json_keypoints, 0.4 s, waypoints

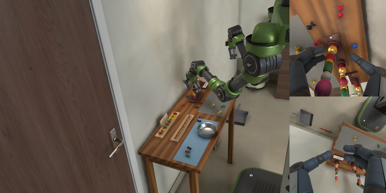R 422 -490 1028, 0 1 -100, -50 86 1, 25, tips 0 -21 129, 12 20 131, -12 20 130. L 609 -184 880, 0 -1 -100, 92 -39 0, 60, tips 0 39 137, 12 -38 138, -12 -38 138. Base. Camera -116 1335 1880, 52 -68 -51, -83 -53 -15
{"right": {"points": [422.1, -491.0, 1148.2, 433.2, -509.2, 1028.1, 410.8, -470.8, 1028.4], "thumb": [0.0, -21.4, 129.3], "index": [11.5, 20.4, 130.6], "middle": [-11.5, 20.0, 130.2]}, "left": {"points": [609.1, -183.0, 999.8, 645.7, -200.2, 880.0, 572.3, -168.7, 879.7], "thumb": [0.0, 39.0, 137.5], "index": [11.5, -38.2, 138.2], "middle": [-11.5, -37.8, 138.4]}, "base": [0.0, 0.0, 0.000]}

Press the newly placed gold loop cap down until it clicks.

{"right": {"points": [421.7, -490.8, 1148.5, 432.8, -509.1, 1028.3, 410.5, -470.6, 1028.7], "thumb": [0.0, -21.2, 130.1], "index": [11.5, 20.1, 131.4], "middle": [-11.5, 19.9, 130.0]}, "left": {"points": [607.4, -181.5, 979.8, 643.9, -198.6, 859.9, 570.7, -167.3, 859.6], "thumb": [0.0, 38.9, 137.5], "index": [11.5, -38.3, 138.3], "middle": [-11.5, -37.7, 137.6]}, "base": [-0.2, 0.1, 0.000]}
